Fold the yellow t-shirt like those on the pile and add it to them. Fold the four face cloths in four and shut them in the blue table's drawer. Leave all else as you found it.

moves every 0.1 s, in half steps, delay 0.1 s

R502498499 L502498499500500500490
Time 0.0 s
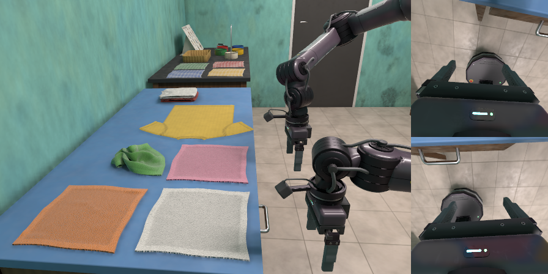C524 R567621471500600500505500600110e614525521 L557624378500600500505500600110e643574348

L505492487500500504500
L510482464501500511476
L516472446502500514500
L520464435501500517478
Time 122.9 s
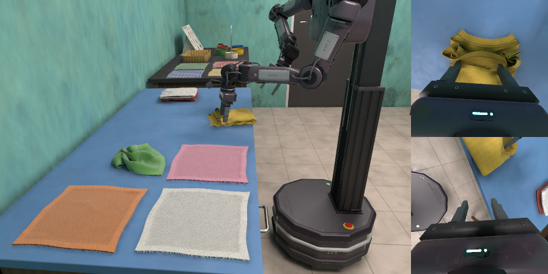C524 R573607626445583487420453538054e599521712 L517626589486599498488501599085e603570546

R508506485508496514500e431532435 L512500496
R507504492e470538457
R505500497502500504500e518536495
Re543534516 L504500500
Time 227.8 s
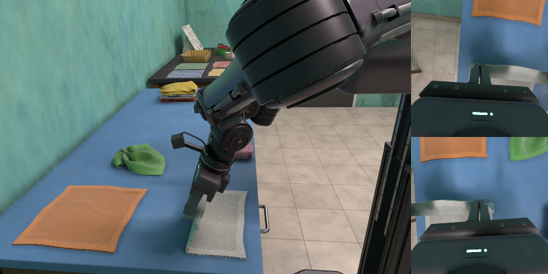C524 R495606435448585504509501600003e571566505 L488606389453588504509500600003e521508318

R536524498501500511500 L536524494500500512500e516524487
R536524498503500510500 L536524494501500511500e524528482
R536526498503500510500 L533524493501500511500
R534526499501502511500 L533526493500500512500
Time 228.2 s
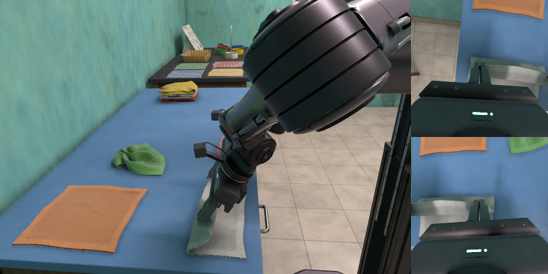C524 R502612434441581505509500600003e563560511 L495612388447584505509500600003e525513315

R531526499501502511500 L533526493500500512500e499508503
R530524500502500508500 L528522493500500509500e497506506
R519514501503500505500 L518514495e497504504
R508504502 L507504496499500503500
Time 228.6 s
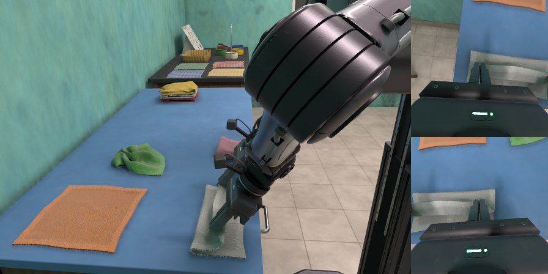C524 R507617434436577506509500600003e555557509 L500616388442581506509500600003e524514316

hold
hold
R511506503501502502500 L508506498499500503500
R517512502500502504500 L517514497498500505500e484506520
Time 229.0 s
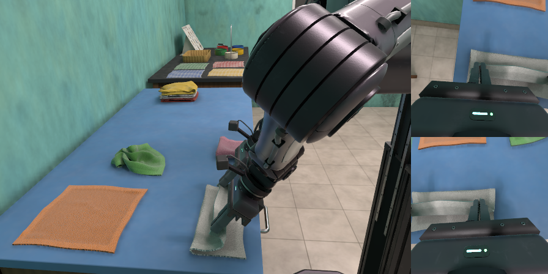C524 R508617434436576506510500600003e553556508 L501617388441581506509500600003e523514317

R522516502501500506500 L522518495499500507500e482514526
R525518500502500508500e465488474 L525520495500500509500e491530521
R528522501502502508500e462488464 L528522496500500509500e509552511
R527520499502502508500e468494458 L527522494499500510500e518566508
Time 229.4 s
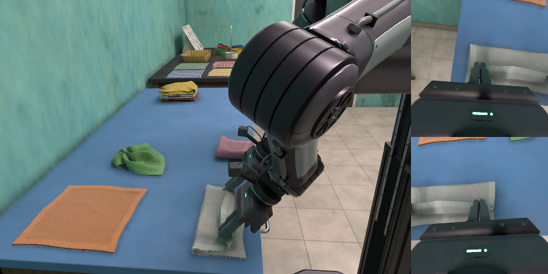C524 R513622433432573507510500600003e546554502 L506622387437577506509500600003e522520321

R525518495501500506500e462486457 L524520494499500510500e518560513
R518512499501500506500e453472460 L519516494e514546513
R509506504e469478476 L511508496498500505500e508526507
hold
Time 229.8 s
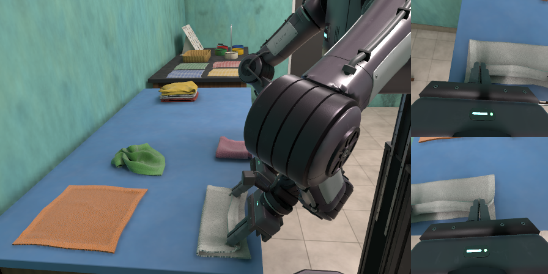C524 R516625433428569507509500600003e538550494 L510625386433574507510500600003e525530323

R505500504
hold
hold
R505500504502502499510 L503502494497500499510
